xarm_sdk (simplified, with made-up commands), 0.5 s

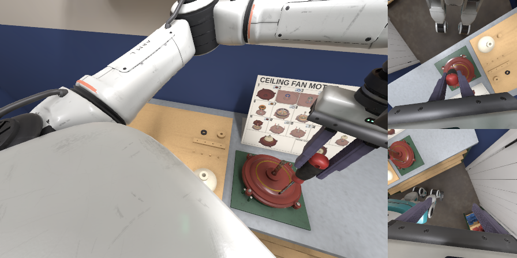R 272 -380 430, 0 0 -100, 0 -100 0, 128. L 419 14 247, 1 0 -100, -21 98 0, 31. Base. Head 49 46. Camera 123 61 528, 45 53 -72, 76 -65 0
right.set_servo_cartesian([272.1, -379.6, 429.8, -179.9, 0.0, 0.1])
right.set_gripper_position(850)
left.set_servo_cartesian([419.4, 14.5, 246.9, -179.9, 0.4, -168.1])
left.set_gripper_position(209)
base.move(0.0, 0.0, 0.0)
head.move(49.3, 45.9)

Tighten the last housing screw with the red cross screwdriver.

right.set_servo_cartesian([272.1, -379.4, 429.9, -180.0, 0.0, 0.1])
left.set_servo_cartesian([389.5, 60.6, 241.3, -180.3, 0.1, -148.1])
left.set_gripper_position(0)
base.move(-0.1, 0.0, 0.0)
head.move(49.1, 45.9)
